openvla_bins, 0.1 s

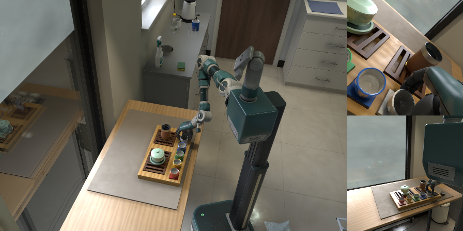R 69 142 2053, -5 75 66, -98 -17 13, 48, tips 15 16 125, 24 79 126, 6 79 125, -10 43 56, -22 41 50. Base. Camera 1538, 4 -75 -66

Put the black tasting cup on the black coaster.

128 128 128 128 128 128 148 128 128 128 128 128 128 128 128 128 128 127 131 129 127 131 128 128 128
